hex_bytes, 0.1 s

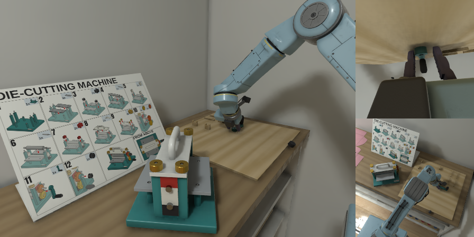R 240 313 788, 39 82 42, -74 0 67, 34. Base. Camera 336, -1 32 95, 100 3 0

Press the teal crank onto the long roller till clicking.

800801806800800800864800800800
